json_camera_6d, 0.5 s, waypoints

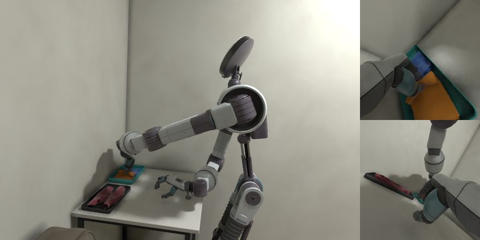R -116 429 1471, -69 61 40, -58 -79 20, 44, tips 21 26 154, 30 90 155, 6 90 155. L -390 385 1801, -23 97 6, -24 0 -97, 0, tips 22 -49 152, 30 -69 155, 6 -66 153. Base. Camera 704, 6 -99 -14
{"right": {"position": [-0.116, 0.429, 1.471], "rotation": [-0.440, 0.096, -0.893, -0.580, -0.790, 0.200], "gripper": 0.044, "thumb": [0.021, 0.026, 0.154], "index": [0.030, 0.090, 0.155], "middle": [0.006, 0.090, 0.155]}, "left": {"position": [-0.390, 0.385, 1.801], "rotation": [0.942, 0.238, -0.238, -0.245, 0.000, -0.970], "gripper": 0.000, "thumb": [0.022, -0.049, 0.152], "index": [0.030, -0.069, 0.155], "middle": [0.006, -0.066, 0.153]}, "base": [0.000, 0.000, 0.000]}

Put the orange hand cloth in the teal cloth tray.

{"right": {"position": [-0.116, 0.429, 1.470], "rotation": [-0.440, 0.097, -0.893, -0.580, -0.790, 0.200], "gripper": 0.044, "thumb": [0.021, 0.026, 0.154], "index": [0.030, 0.090, 0.155], "middle": [0.006, 0.090, 0.155]}, "left": {"position": [-0.389, 0.381, 1.809], "rotation": [0.973, 0.197, -0.123, -0.161, 0.191, -0.968], "gripper": 0.012, "thumb": [0.021, -0.043, 0.153], "index": [0.030, -0.073, 0.155], "middle": [0.006, -0.073, 0.155]}, "base": [0.000, 0.000, 0.000]}
